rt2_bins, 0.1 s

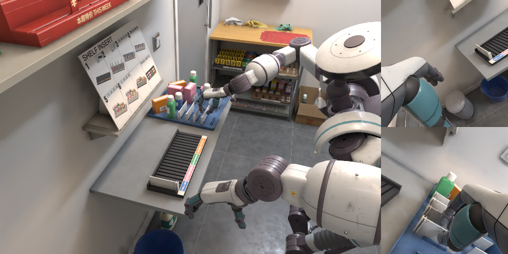R 700 -273 71, 26 1 -97, 97 -2 26, 12, tips 21 42 153, 30 74 154, 5 74 154. L 439 506 263, 0 0 -100, -100 0 0, 119, tips 22 14 152, 30 -130 154, 6 -130 154. Base. Camera 342 1014 972, 26 -75 -61, -95 -33 0

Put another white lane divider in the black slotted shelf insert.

0 128 128 127 128 128 128 247 128 128 128 128 128 128 128 128 128 128 128 128 128 128 128 0 128 128 128 128 128 128 128 128 128 128 128 128
